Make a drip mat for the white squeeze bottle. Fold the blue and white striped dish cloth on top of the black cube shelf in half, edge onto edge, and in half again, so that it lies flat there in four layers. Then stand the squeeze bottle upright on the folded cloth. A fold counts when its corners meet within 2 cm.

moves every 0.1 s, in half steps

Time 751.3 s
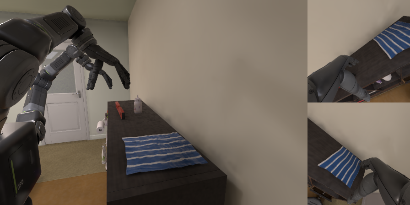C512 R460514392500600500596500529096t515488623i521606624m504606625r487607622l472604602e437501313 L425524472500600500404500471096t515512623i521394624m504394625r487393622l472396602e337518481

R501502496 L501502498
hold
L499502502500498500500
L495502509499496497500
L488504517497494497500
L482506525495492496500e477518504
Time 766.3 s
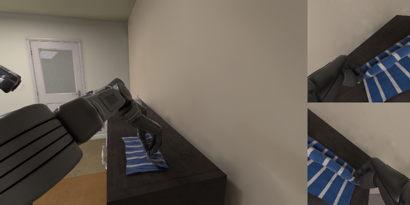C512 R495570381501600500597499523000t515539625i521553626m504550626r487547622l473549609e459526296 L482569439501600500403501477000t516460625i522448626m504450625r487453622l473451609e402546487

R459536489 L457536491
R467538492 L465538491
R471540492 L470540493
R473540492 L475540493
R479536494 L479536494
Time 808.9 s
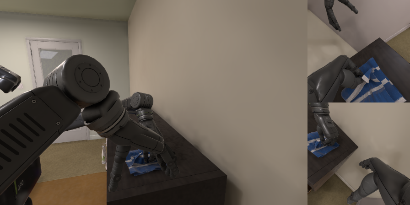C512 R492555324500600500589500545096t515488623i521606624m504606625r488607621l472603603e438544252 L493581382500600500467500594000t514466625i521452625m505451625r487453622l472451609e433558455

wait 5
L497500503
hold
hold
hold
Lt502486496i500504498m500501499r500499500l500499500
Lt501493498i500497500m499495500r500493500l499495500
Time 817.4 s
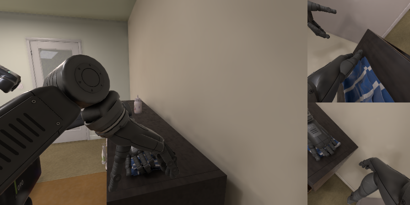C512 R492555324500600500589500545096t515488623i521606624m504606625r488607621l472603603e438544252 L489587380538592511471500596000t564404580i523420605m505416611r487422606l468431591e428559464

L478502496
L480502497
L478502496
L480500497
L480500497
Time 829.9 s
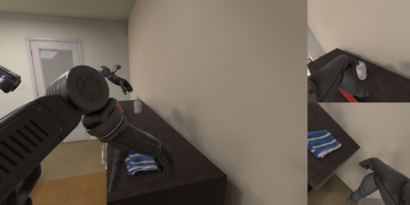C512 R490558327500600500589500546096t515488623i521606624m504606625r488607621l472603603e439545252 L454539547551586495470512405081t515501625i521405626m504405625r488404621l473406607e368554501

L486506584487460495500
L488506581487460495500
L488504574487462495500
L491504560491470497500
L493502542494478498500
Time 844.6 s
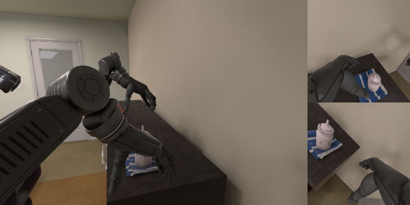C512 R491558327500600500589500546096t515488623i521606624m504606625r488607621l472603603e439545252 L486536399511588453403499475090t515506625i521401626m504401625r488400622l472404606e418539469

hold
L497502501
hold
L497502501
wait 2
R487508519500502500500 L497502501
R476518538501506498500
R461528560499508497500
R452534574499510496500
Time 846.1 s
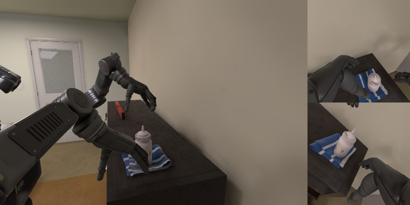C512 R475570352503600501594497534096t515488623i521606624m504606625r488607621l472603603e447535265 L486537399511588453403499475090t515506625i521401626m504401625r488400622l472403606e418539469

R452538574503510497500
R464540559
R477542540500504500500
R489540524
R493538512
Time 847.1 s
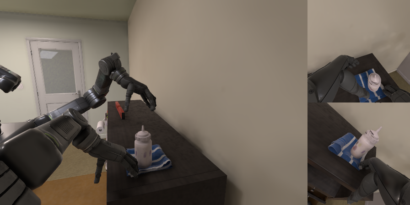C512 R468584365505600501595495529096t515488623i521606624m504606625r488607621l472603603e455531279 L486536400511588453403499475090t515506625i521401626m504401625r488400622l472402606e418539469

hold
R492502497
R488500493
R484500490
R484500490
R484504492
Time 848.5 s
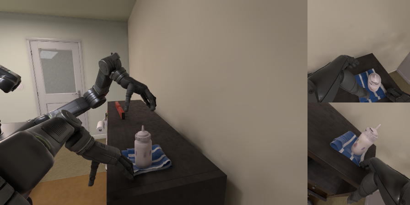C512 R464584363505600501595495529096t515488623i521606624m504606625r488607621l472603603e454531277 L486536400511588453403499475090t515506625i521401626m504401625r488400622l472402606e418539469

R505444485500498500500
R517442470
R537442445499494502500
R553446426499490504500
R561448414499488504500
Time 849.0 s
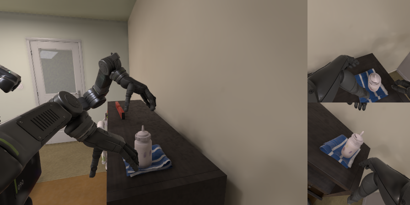C512 R470570354504600501594496533096t515488623i521606624m504606625r488607621l472603603e447534266 L486536400511588453403499475090t515506625i521401626m504401625r488400622l472402606e418539469

R565450411499488504500e462542435
R561450414499490504500
R557454421499490504500
R543464439497492501500
R530476458497494501500
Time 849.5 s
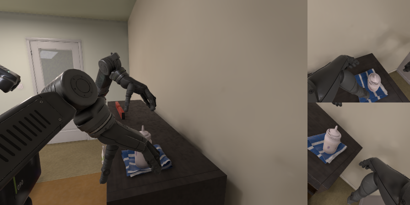C512 R485559334500600501591500541096t515488623i521606624m504606625r488607621l472603603e440542254 L486536399511588453403499475090t515506625i521401626m504401625r488400622l472402606e418539469

R516486480498496499500
R505494493
hold
hold
hold
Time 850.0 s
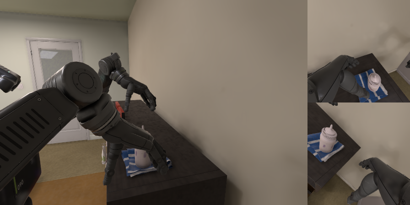C512 R487557331500600500591500542096t515488623i521606624m504606625r488607621l472603603e440543254 L486536399511588453403499475090t515506625i521401626m504401625r488400622l472402606e418539470

hold
hold
hold
hold
hold
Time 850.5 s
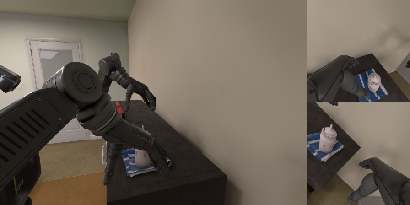C512 R487557331500600500591500542096t515488623i521606624m504606625r488607621l472603603e440543254 L486536399511588453403499475090t515506625i521401626m504401625r488400622l472402606e418539469

done
